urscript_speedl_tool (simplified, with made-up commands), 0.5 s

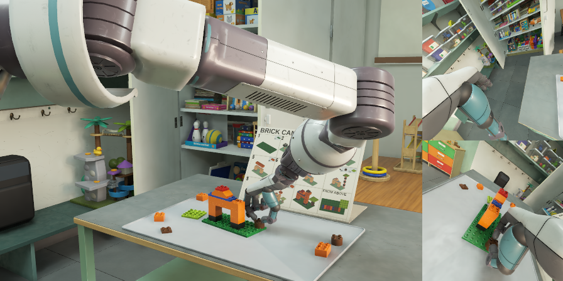R 143 494 1285, -3 100 4, -70 -5 71, 7, tips 24 38 132, 26 76 135, 9 56 79. L -436 56 1383, 0 100 0, 14 0 -99, 119, tips 22 14 152, 30 -130 154, 6 -130 154. Camera 522, 0 18 98, 100 1 0

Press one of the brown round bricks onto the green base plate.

right: speedl(in_tool([0.000, -0.001, 0.016, 0.00, 0.00, 0.00]), a=5)
right: rq_move(255)
right: set_thumb([0.000, 0.000, 0.000])
right: set_index([0.000, 0.000, 0.000])
right: set_middle([0.000, 0.000, 0.000])
left: speedl(in_tool([0.000, 0.000, 0.000, 0.00, 0.00, 0.00]), a=5)
left: rq_move(0)
left: set_thumb([0.000, 0.000, 0.000])
left: set_index([0.000, 0.000, 0.000])
left: set_middle([0.000, 0.000, 0.000])
